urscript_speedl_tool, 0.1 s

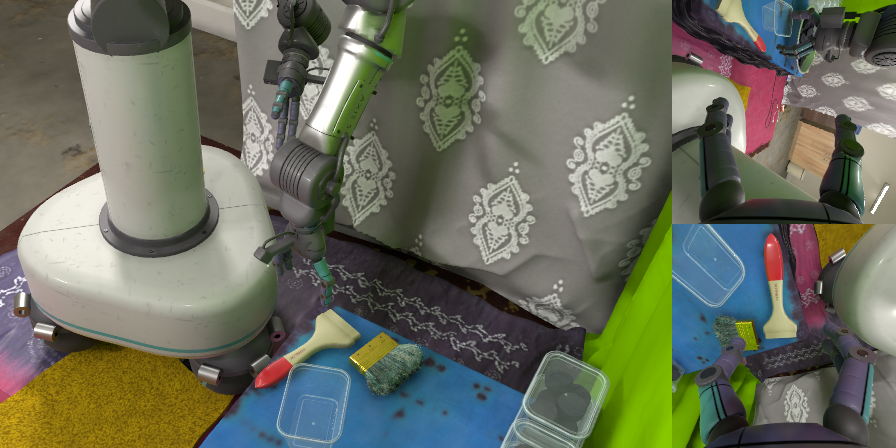R -5 649 609, 1 100 0, -70 1 71, 64, tips 0 -39 96, 8 37 97, -8 37 97. L -45 552 797, -15 50 -85, -10 -86 -49, 83, tips 0 50 96, 8 -50 97, -8 -49 97. Camera 780, 4 67 74, 100 -5 0

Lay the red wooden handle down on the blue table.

speedl(in_tool([-0.001, 0.009, -0.031, 0.00, 0.00, 0.00]), a=5) # right
rq_move(0) # right
set_thumb([0.000, -0.021, 0.001]) # right
set_index([0.000, 0.033, 0.001]) # right
set_middle([0.000, 0.034, 0.001]) # right
speedl(in_tool([0.000, 0.000, 0.000, 0.00, 0.00, 0.00]), a=5) # left
rq_move(0) # left
set_thumb([0.000, 0.000, 0.000]) # left
set_index([0.000, 0.000, 0.000]) # left
set_middle([0.000, 0.000, 0.000]) # left
